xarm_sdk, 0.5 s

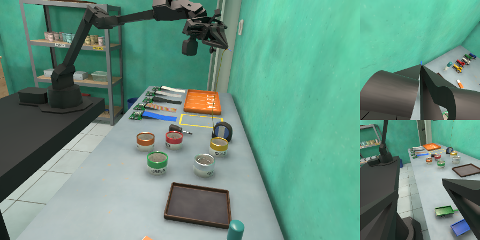R 307 -283 221, 14 95 -29, 99 -12 9, 66. L 686 265 348, 61 -64 -47, -72 -69 -1, 1. Camera 624 -410 407, -6 91 -40, 99 10 7
right.set_servo_cartesian([306.9, -283.0, 221.0, 163.3, -72.2, 98.9])
right.set_gripper_position(850)
left.set_servo_cartesian([685.6, 264.8, 347.9, -179.0, -62.2, -47.2])
left.set_gripper_position(11)

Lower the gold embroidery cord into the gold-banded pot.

right.set_servo_cartesian([306.7, -282.9, 221.1, 163.0, -72.2, 99.1])
left.set_servo_cartesian([712.7, 275.0, 347.9, -179.7, -63.2, -45.5])
left.set_gripper_position(4)
